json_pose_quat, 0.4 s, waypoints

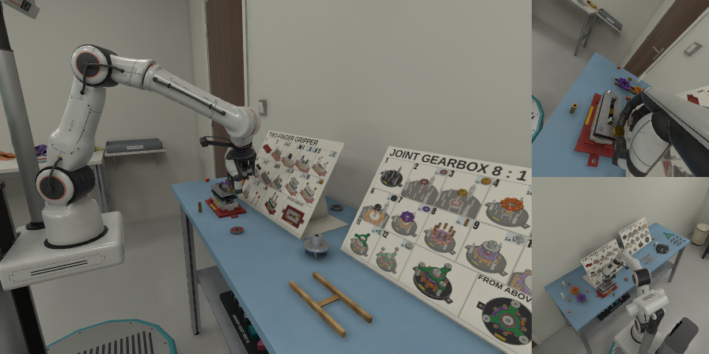R 558 -97 72, 2 3 -100, 27 96 3, 7, tips 18 44 154, 29 82 156, 9 63 99, -14 59 88, -31 58 79. Base. Camera 232 -1001 387, 43 86 -26, 89 -45 -1
{"arm": {"position": [0.558, -0.097, 0.072], "rotation": [0.007, 0.137, 0.990, 0.014], "gripper": 0.007, "thumb": [0.018, 0.044, 0.154], "index": [0.029, 0.082, 0.156], "middle": [0.009, 0.063, 0.099], "ring": [-0.014, 0.059, 0.088], "little": [-0.031, 0.058, 0.079]}, "base": [0.000, 0.000, 0.000]}

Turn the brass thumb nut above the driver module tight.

{"arm": {"position": [0.557, -0.097, 0.072], "gripper": 0.010, "thumb": [0.024, 0.040, 0.154], "index": [0.026, 0.087, 0.156]}}
